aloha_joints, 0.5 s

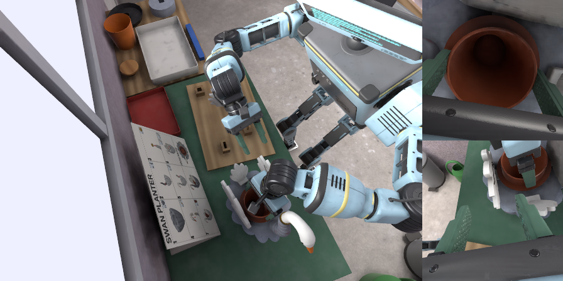R joints 113 12 -60 81 102 -74 -28, 535 93 270, -6 75 -66, 100 8 0, 56. L joints -45 140 79 90 -87 83 53, 599 236 165, 20 2 -98, 6 -100 -1, 100. Torso joints 380. Base. Camera 772 317 992, -16 -38 -91, -87 48 -5
[-0.780, 2.443, 1.382, 1.575, -1.524, 1.451, 0.929, 0.91, 1.971, 0.215, -1.043, 1.407, 1.779, -1.292, -0.486, 0.51, 0.380, 0.000, 0.000, 0.000]

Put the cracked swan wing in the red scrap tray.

[-0.729, 2.454, 1.387, 1.554, -1.484, 1.493, 0.914, 0.82, 1.970, 0.216, -1.043, 1.409, 1.779, -1.292, -0.485, 0.51, 0.380, 0.000, 0.000, 0.000]
